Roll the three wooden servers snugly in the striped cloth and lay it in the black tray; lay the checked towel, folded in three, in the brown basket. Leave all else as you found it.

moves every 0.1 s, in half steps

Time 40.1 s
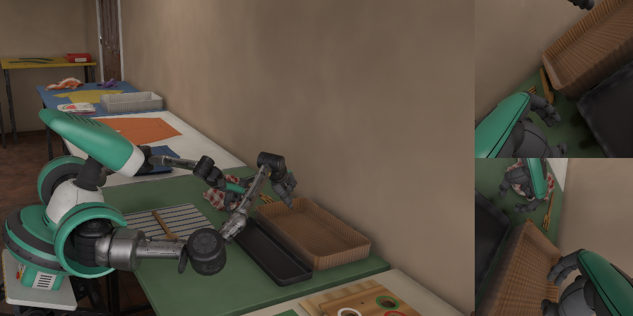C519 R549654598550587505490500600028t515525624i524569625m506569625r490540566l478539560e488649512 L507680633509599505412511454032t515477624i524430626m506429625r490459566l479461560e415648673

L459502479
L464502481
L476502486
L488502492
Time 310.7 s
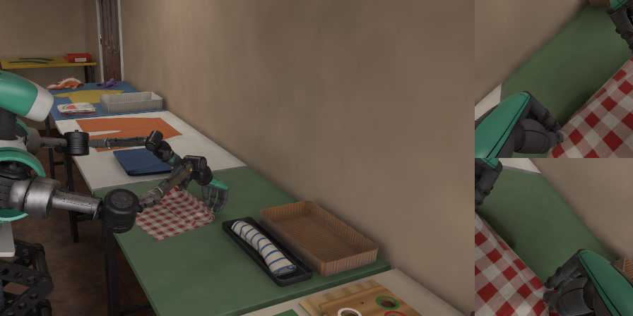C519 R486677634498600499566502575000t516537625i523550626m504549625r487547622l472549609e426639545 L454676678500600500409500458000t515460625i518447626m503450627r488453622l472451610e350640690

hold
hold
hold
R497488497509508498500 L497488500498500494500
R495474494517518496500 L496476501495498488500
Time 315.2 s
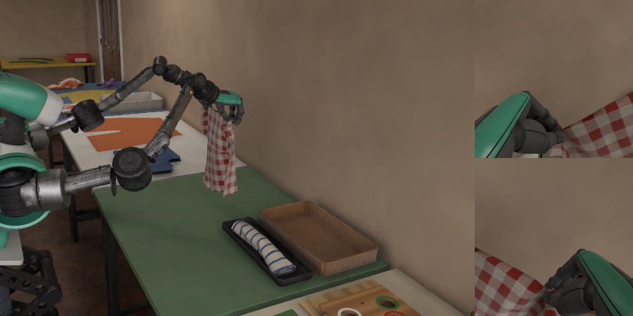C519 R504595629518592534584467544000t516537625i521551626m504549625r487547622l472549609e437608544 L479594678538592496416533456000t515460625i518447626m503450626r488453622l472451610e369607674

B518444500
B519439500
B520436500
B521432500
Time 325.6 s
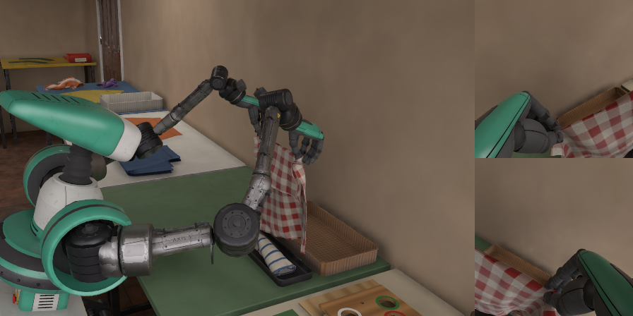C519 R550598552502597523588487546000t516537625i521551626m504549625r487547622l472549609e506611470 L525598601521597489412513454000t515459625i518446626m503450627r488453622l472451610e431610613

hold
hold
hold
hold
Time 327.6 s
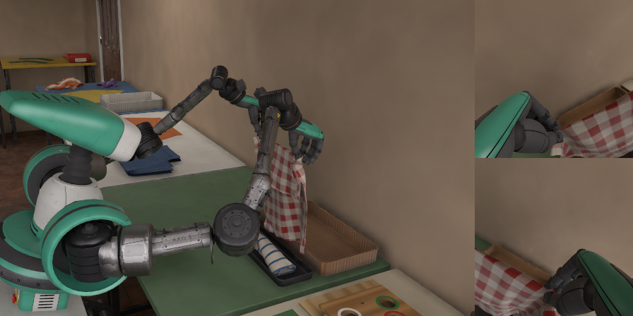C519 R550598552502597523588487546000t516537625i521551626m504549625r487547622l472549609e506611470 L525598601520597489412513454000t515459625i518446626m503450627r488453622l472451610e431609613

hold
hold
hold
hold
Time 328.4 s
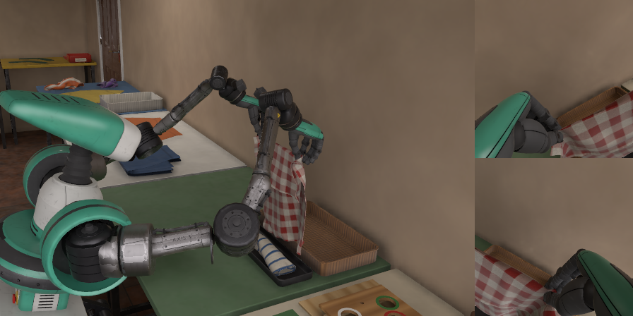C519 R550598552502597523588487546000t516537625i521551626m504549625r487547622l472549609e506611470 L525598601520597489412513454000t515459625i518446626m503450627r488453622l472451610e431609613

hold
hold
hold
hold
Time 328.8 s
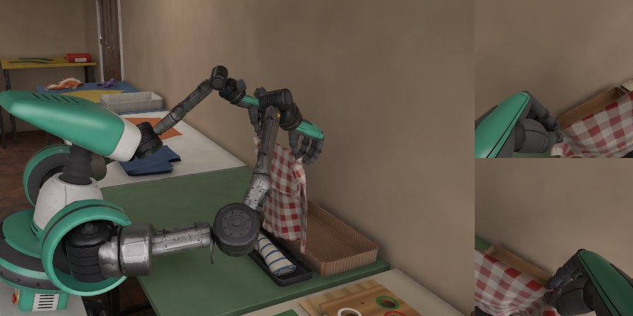C519 R550598552502597523588487546000t516537625i521551626m504549625r487547622l472549609e506611470 L525598601520597489412513454000t515459625i518446626m503450627r488453622l472451610e431609613

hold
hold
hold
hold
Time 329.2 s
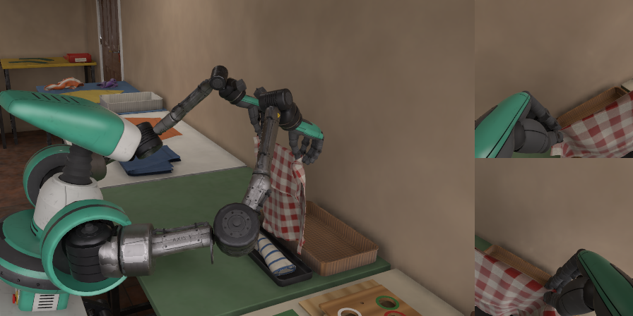C519 R550598552502597523588487546000t516537625i521551626m504549625r487547622l472549609e506611470 L525598601520597489412513454000t515459625i518446626m503450627r488453622l472451610e431609613

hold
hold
R499524498 L498516501
R499548498 L497532500
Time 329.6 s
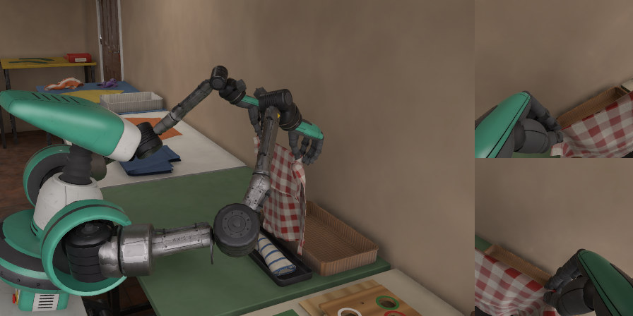C519 R550600552502597523588487546000t516537625i521551626m504549625r487547622l472549609e506612469 L525598601521597489412513454000t515459625i518446626m503450627r488453622l472451610e431610613

R503564500e505538475 L501544502
R508564504502500499500e504536476 L508544504
R527554514505500493500e501532486 L526538515502500493500
R546540524508500488500 L544532526504500486500
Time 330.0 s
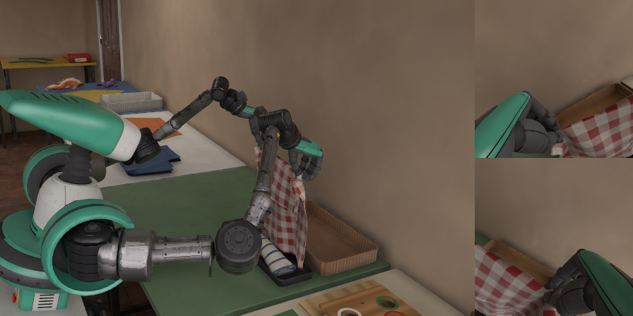C519 R551610552503597524588486546000t516537625i521551626m504549625r487547622l472549609e507619465 L526606601521597489412514454000t515459625i518446626m503450627r488453622l472451610e430615615

R559526531511500485500 L558524533506500482500
R564522533513500484500 L563520536508500481500
R564516533512500483500 L565518535508500478500
R562518532513500481500 L562520532508502478500
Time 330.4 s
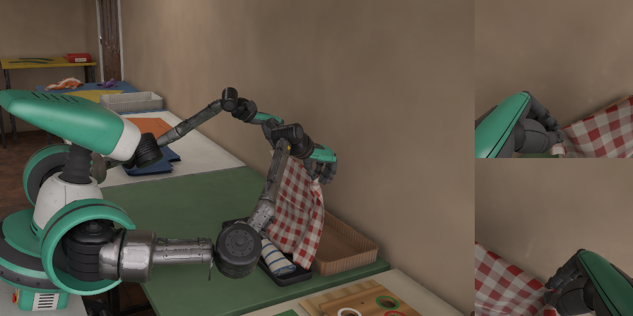C519 R565616560514594531585472545000t516537625i521551626m504549625r487547622l472549609e507622468 L540610609534594494415528456000t515460625i518446626m503450627r488453622l472451610e432619613

R557528531515498480500 L558528533508502478500
R551538528516498479500 L554538531508500475500
R545550523518498478500 L549550525510500471500e492542506
R538556518518500475500 L542558523510502471500
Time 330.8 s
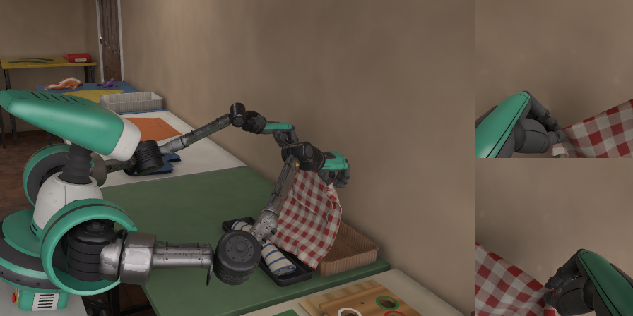C519 R576622566526587541579456542000t516537625i521551626m504549625r487547622l472549609e506629470 L552617615549587499421544458000t515460626i518447626m503450627r488453622l472451610e433625612

R536556519518500475500 L542560523511502473500
R538552521516498479500e493538498 L543554524510502474500
R542546523515498480500e493526511 L547548526509502477500
R546542524513498481500 L550544526508502478500
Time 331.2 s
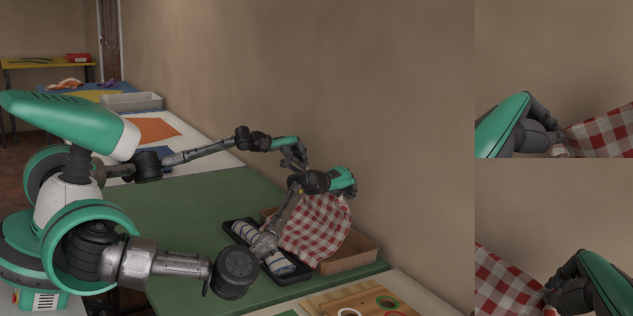C519 R585632570539577550571440537000t516537625i521551626m504549625r487547622l472549609e505637469 L561627620563577504429560463000t515460626i518447626m503450626r488453622l472451610e433632611

R547538526512498483500 L551540528508502481500
R549538525511498485500 L550540526506502482500
R543532521510500487500 L545534523506500485500
R535524518508500488500 L535528518504500486500
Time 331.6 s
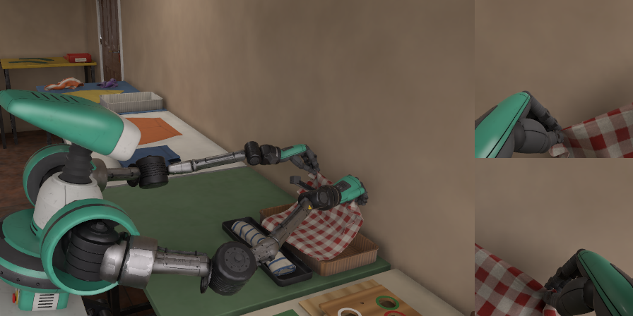C519 R595639576546569556563430533000t516537625i521551626m504549625r487547622l472549609e503638477 L572635626572569506436570467000t515460626i518447626m503450626r488453622l472451610e439633604

R519514510 L520514509504500492500
L507504505502500496500
L500498500
hold
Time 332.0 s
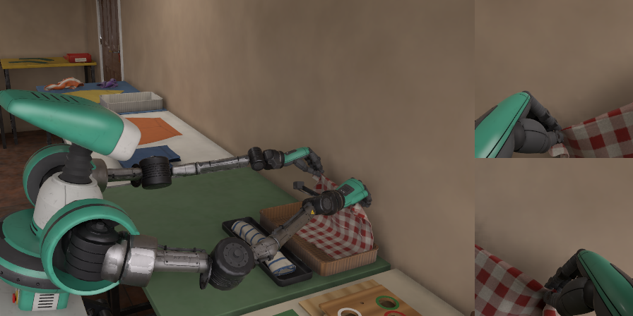C519 R597641577548566557561428532000t516537625i521551626m504549625r487547622l472549609e502638481 L575636627575566507439573468000t515460626i518447626m503450626r488453622l472451610e442632601

hold
hold
hold
hold
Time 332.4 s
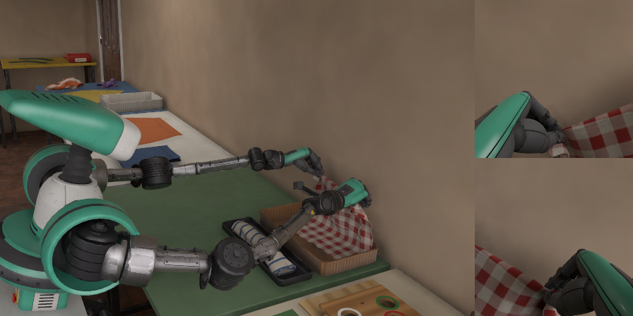C519 R597641577548566557561428532000t516537625i521550626m504549625r487547622l472549609e502638481 L575637627575566507439572468000t515460626i518447626m503450626r488453622l472451610e442632600

hold
hold
hold
hold
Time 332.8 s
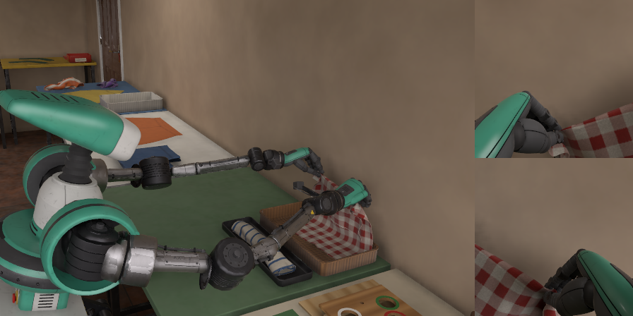C519 R597641577548566557561428532000t516537625i521550626m504549625r487547622l472549609e502638481 L575637627575566507439572468000t515460626i518447626m503450626r488453622l472451610e442632600

hold
hold
hold
hold
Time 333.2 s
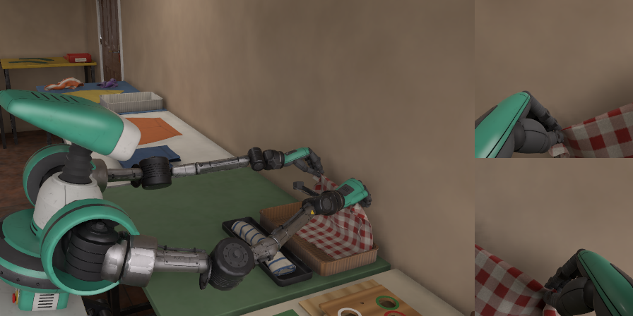C519 R597641577548566557561428532000t516537625i521550626m504549625r487547622l472549609e502638481 L575636627575566507439572468000t515460626i518447626m503450626r488453622l472451610e442632600

hold
hold
hold
hold
R491480495497500505500 L488476495498500507500
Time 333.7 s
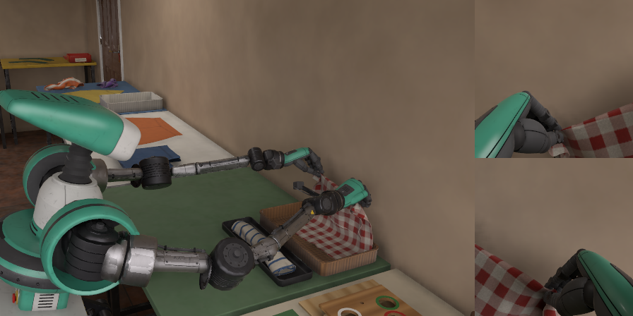C519 R597641577548566557561428532000t516537625i521550626m504549625r487547622l472549609e502638481 L575636627575566507439572468000t515460626i518447626m503450626r488453622l472451610e442632600

R481462490492500512500 L477452488494498515500
R470444486487502519500 L466430481492498519500
R466440484484502521500 L461424478491498523500
R463438484484502521500 L457418476490498526500e491446518
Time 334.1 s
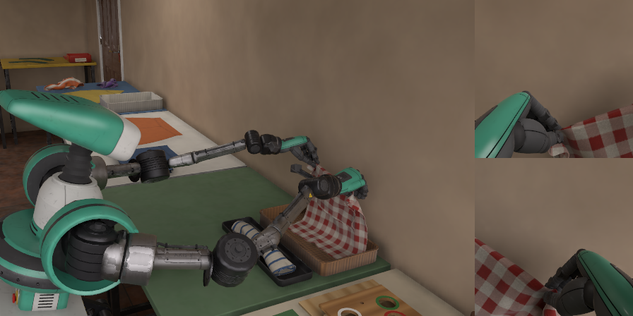C519 R592632574540576551570438537000t516537625i521550626m504549625r487547622l472549609e505632477 L569625624566575505431562464000t515460626i518447626m503450626r488453622l472451610e439627605

R461440481484502521500 L457420473490498526500e496440511
R455438477485502523500 L452424473492498525500
R449436472485500520500 L446428469492500525500
R441438469487500519500e506458479 L439428467492500522500
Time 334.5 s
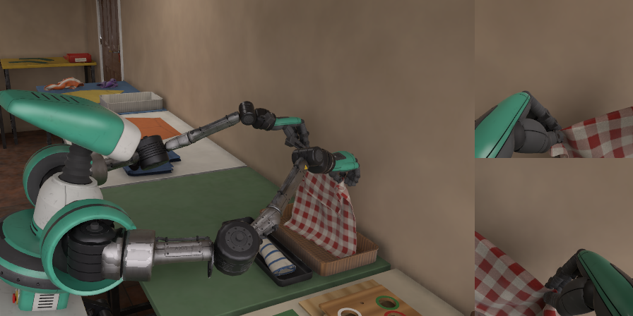C519 R583620570529586542578454541000t516537625i521551626m504549625r487547622l472549609e506624475 L558610618551586500422547459000t515460626i518447626m503450627r488453622l472451610e437617607

R435444465487500519500 L435434465491500520500
R432452465487502519500 L432446465492498519500
R432464465487502516500 L432458465494500521500
R435478465487500516500 L434476467494500521500
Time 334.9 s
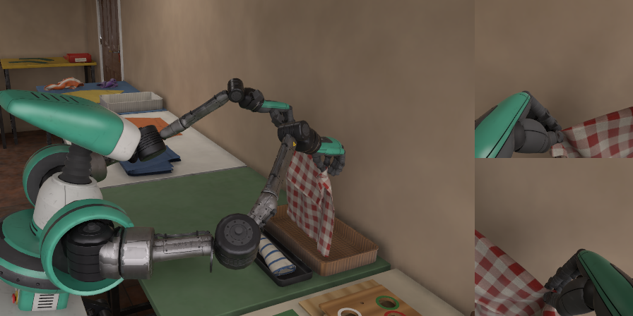C519 R568610562518592534584467544000t516537625i521551626m504549625r487547622l472549609e507618470 L544599610539592496416533456000t515460625i518446626m503450627r488453622l472451610e434610609

R438490466488500517500 L436488467492500519500
R439498467488500517500 L439498467492498519500
R442504467488500517500 L442502470492500519500e485490513
R449504472489500515500 L450504474494500518500
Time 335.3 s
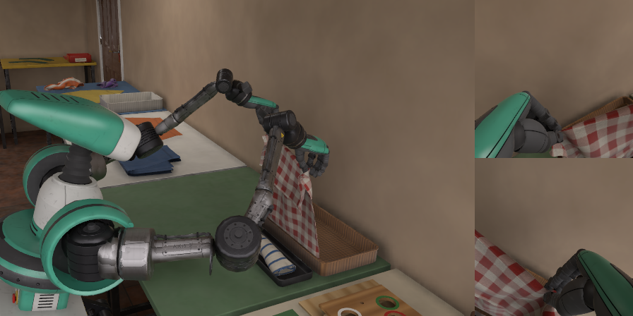C519 R556609556509596528586479546000t516537625i521551626m504549625r487547622l472549609e507617466 L532597604528596492414521454000t515459625i518446626m503450627r488453622l472451610e431609612

R461504478492500512500 L461504481496500514500
R478502489495500507500 L478502489496500508500
L492502496
R500500500
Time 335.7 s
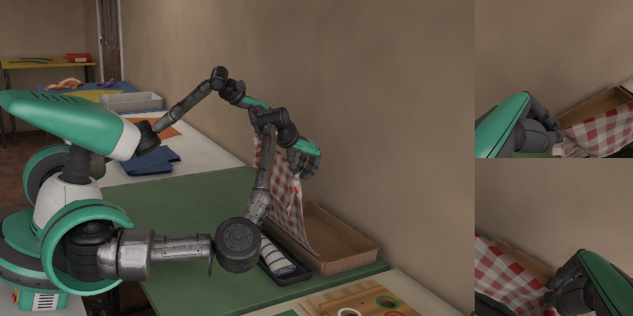C519 R549610552502597523588487546000t516537625i521551626m504549625r487547622l472549609e507617465 L525598600520597489412513454000t515459625i518446626m503450627r488453622l472451610e430608613

hold
hold
hold
hold
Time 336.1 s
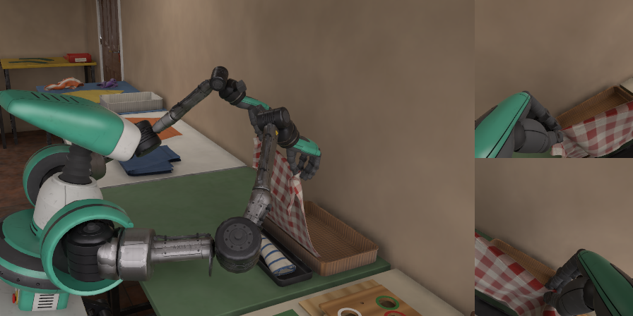C519 R549610552502597523588487546000t516537625i521551626m504549625r487547622l472549609e507617465 L525598600520597489412513454000t515459625i518446626m503450627r488453622l472451610e430608613

hold
hold
hold
hold
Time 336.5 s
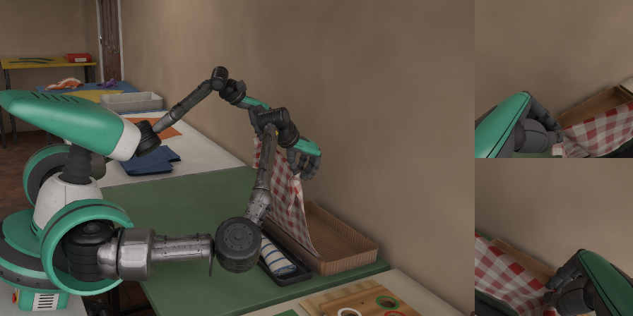C519 R549610552502597523588487546000t516537625i521551626m504549625r487547622l472549609e507617465 L525598600520597489412513454000t515459625i518446626m503450627r488453622l472451610e430608613

hold
hold
hold
R499480498 L498480501
R499462498e498474510 L500462500
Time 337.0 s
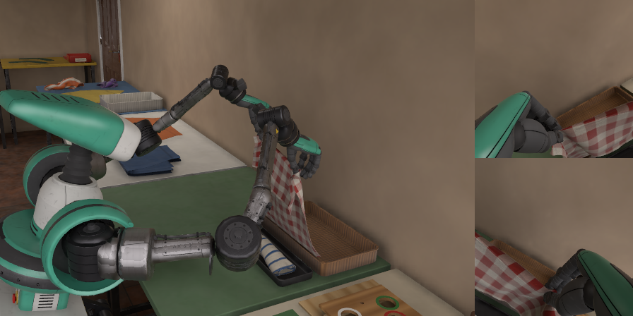C519 R549607553502597523588487546000t516537625i521551626m504549625r487547622l472549609e507616465 L525596601520597489412513454000t515459625i518446626m503450627r488453622l472451610e430608613

R499454498e496466511 L499454498
R499462498 L497460500
R500478500 L497476500
R500492500
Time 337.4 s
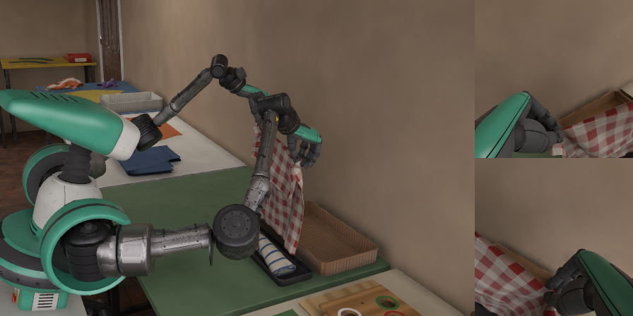C519 R549601552502597523588487546000t516537625i521551626m504549625r487547622l472549609e506611467 L525589600520597489412513454000t515459625i518446626m503450627r488453622l472451610e432602610

hold
hold
hold
hold
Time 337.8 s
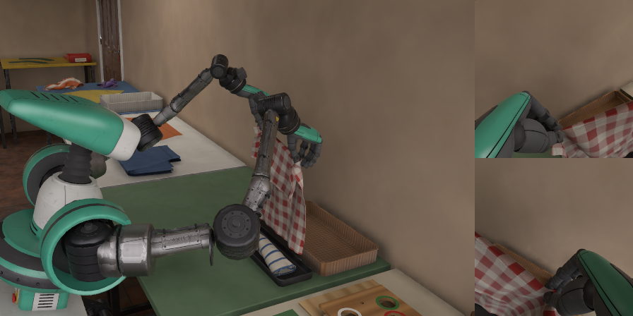C519 R549601552502597523588487546000t516537625i521551626m504549625r487547622l472549609e506611467 L525590600520597489412513454000t515459625i518446626m503450627r488453622l472451610e432602610

L500498500
hold
hold
hold
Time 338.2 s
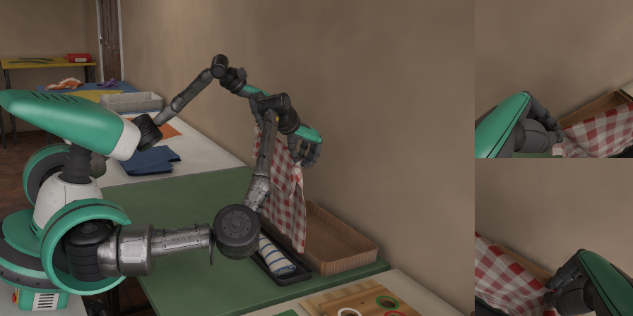C519 R549601552502597523588487546000t516537625i521551626m504549625r487547622l472549609e506611467 L525590600520597489412513454000t515459625i518446626m503450627r488453622l472451610e432602610

hold
hold
hold
hold
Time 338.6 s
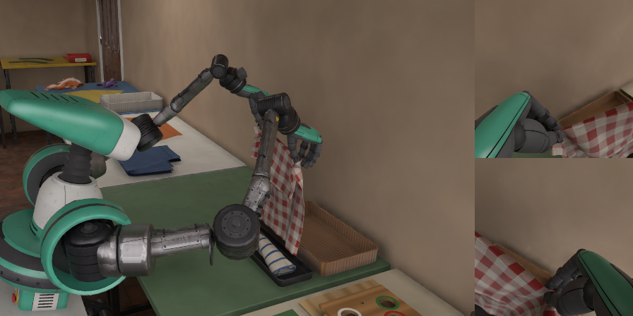C519 R549601552502597523588487546000t516537625i521551626m504549625r487547622l472549609e506611467 L525590600520597489412513454000t515459625i518446626m503450627r488453622l472451610e432602610

hold
hold
hold
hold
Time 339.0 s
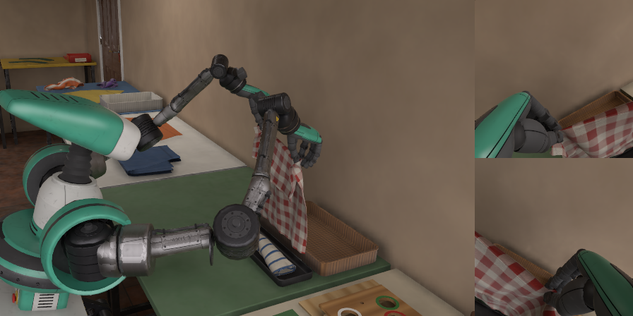C519 R549601552502597523588487546000t516537625i521551626m504549625r487547622l472549609e506611467 L525590600520597489412513454000t515459625i518446626m503450627r488453622l472451610e432602610

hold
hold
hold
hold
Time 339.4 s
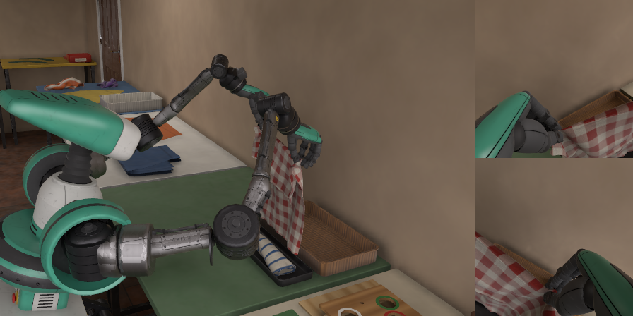C519 R549601552502597523588487546000t516537625i521551626m504549625r487547622l472549609e506611467 L525590600520597489412513454000t515459625i518446626m503450627r488453622l472451610e432602610

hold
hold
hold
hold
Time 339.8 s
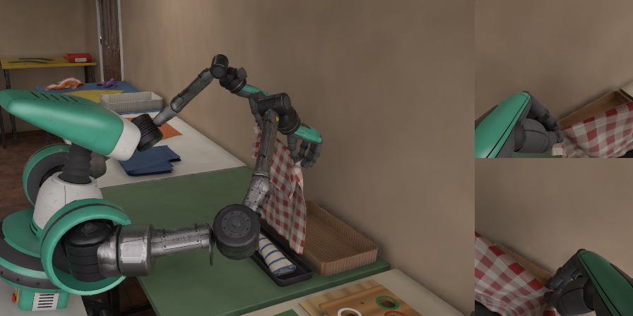C519 R549601552502597523588487546000t516537625i521551626m504549625r487547622l472549609e506611467 L525590600520597489412513454000t515459625i518446626m503450627r488453622l472451610e432602610

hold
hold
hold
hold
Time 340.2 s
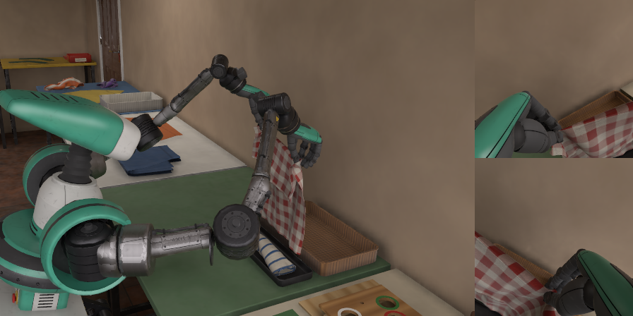C519 R549601552502597523588487546000t516537625i521551626m504549625r487547622l472549609e506611467 L525590600520597489412513454000t515459625i518446626m503450627r488453622l472451610e432602610

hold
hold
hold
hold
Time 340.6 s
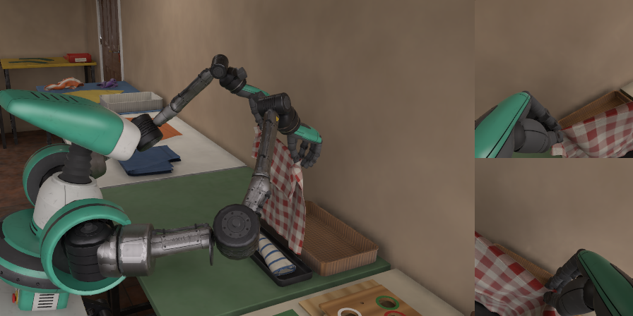C519 R549601552502597523588487546000t516537625i521551626m504549625r487547622l472549609e506611467 L525590600520597489412513454000t515459625i518446626m503450627r488453622l472451610e432602610

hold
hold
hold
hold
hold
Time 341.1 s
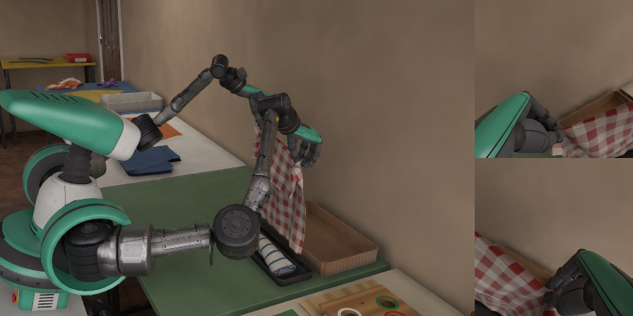C519 R549601552502597523588487546000t516537625i521551626m504549625r487547622l472549609e506611467 L525590600520597489412513454000t515459625i518446626m503450627r488453622l472451610e432602610

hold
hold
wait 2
R499520498 L497518500
R499542498 L498540501
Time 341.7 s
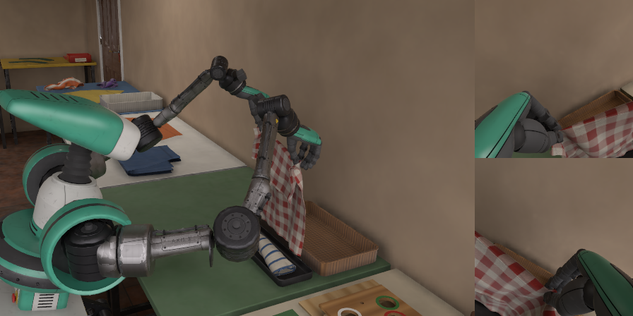C519 R549602552502597523588487546000t516537625i521551626m504549625r487547622l472549609e506612467 L525591600520597489412513454000t515459625i518446626m503450627r488453622l472451610e431603611

R507556502 L505554503500498500500
R516556507503500497500 L516554507502498499500
R527552514505500493500 L528550516502500493500
R536544519507500489500 L538544521504500489500
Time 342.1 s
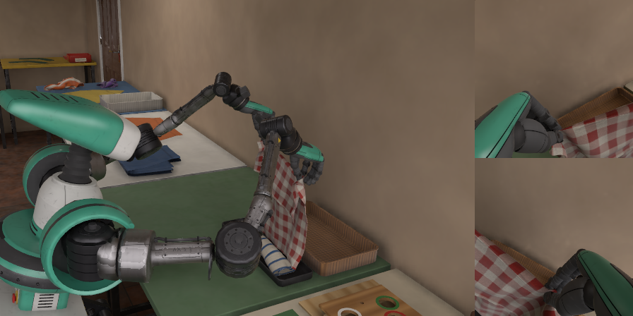C519 R553615555505597525587484546000t516537625i521551626m504549625r487547622l472549609e507619464 L529603603523597490413516454000t515459625i518446626m503450627r488453622l472451610e430611613

R545538523508500488500 L543540524506500485500
R546540524510500487500 L546538524507500484500
R545544523513500484500 L543544524506502482500
R541548521514498483500e500532487 L539548522506502479500e489536512
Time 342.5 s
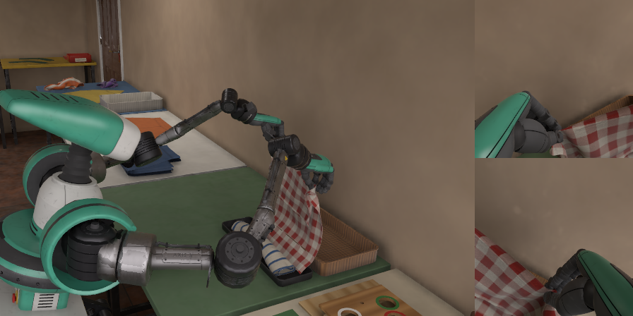C519 R563624560515594532585472545000t516537625i521551626m504549625r487547622l472549609e507625464 L539612608534594494415528455000t515459625i518446626m503450627r488453622l472451610e431617614

R539554519515498480500 L535554520508502478500e484542516
R535556518515500480500 L534556519508500475500e483546514
R534558519515500480500 L534558519508500475500
R536554519516498479500 L535556520508502475500
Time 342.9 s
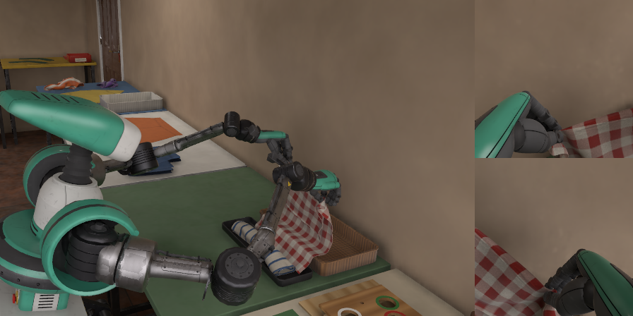C519 R571635564527587541579456542000t516537625i521551626m504549625r487547622l472549609e506633462 L547623612549587500421545458000t515460626i518446626m503450627r488453622l472451610e427626617

R539552519515498480500 L538552521508502478500
R542548520513500481500 L542548523508502481500
R545544523512500483500 L543542524508500481500
R544542526512498483500 L543542524508500481500
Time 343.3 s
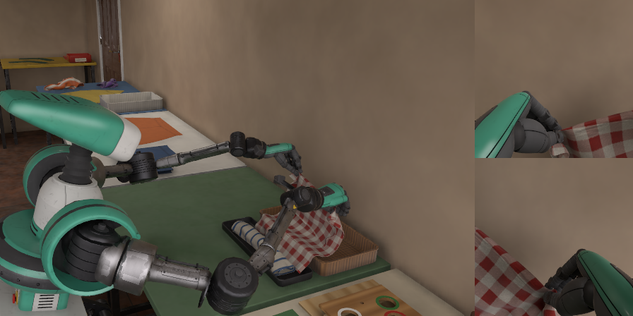C519 R581645569537579548572442539000t516537625i521551626m504549625r487547622l472549609e505641464 L556633617561579504427557462000t515460626i518447626m503450626r488453622l472451610e428634615

R546538524513498484500 L544540526508502481500
R546536524511500485500 L546538524506502482500
R545532523511500485500 L543534524506500482500
R543530521510500487500 L542530523506500485500
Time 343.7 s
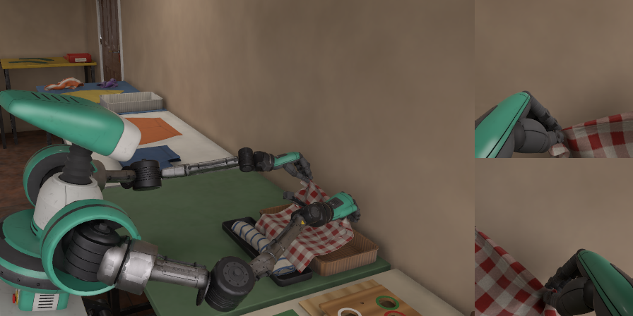C519 R590653574544571555565432535000t516537625i521551626m504549625r487547622l472549609e503645471 L566641622570571506435568466000t515460626i518447626m503450626r488453622l472451610e432639610

R539524519508500488500 L538526521504500486500
R531518516507500489500 L530520517504500489500
R518510509 L516512510502500493500
L505502503
